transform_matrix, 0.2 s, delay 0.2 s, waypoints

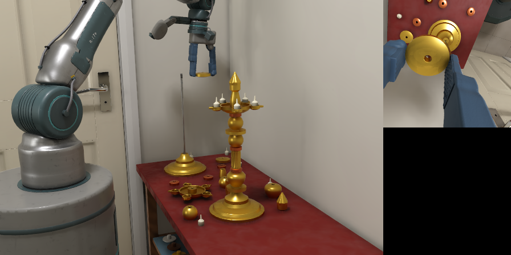R 552 332 358, -11 2 -99, -99 9 12, 55. Base. Camera -44 -1100 520, 36 90 -22, 92 -38 -3
matrix: -0.090 -0.989 -0.114 0.552 -0.996 0.088 0.019 0.332 -0.008 0.115 -0.993 0.358; gripper: 0.055
base: 0.000 0.000 0.000

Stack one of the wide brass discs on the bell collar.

matrix: -0.095 -0.991 -0.097 0.517 -0.995 0.094 0.014 0.359 -0.005 0.098 -0.995 0.385; gripper: 0.046
